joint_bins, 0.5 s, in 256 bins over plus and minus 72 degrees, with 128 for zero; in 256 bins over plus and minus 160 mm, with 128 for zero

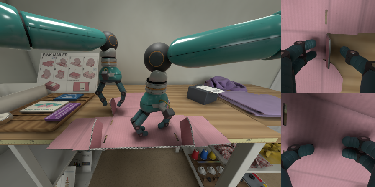R joints 83 35 -79 92 78 -79 -38, 453 -41 2, 1 2 -100, -38 93 1, 45, tips 0 -32 129, 12 30 130, -12 31 131. L joints 85 31 -63 56 83 -95 -48, 558 120 58, -16 0 -99, -3 100 0, 43, tips 0 30 146, 12 -29 147, -12 -29 147. Torso joints 473. Base. Head 0 22. Camera 199 0 243, 93 0 -37, 0 -100 0

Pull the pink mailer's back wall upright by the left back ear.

128 128 128 128 128 128 128 115 128 128 128 128 129 128 128 128 128 128 128 128 128 128 128 128 5 128 109 125 128 144 125 128 144 125 128 128 128 128 128 128
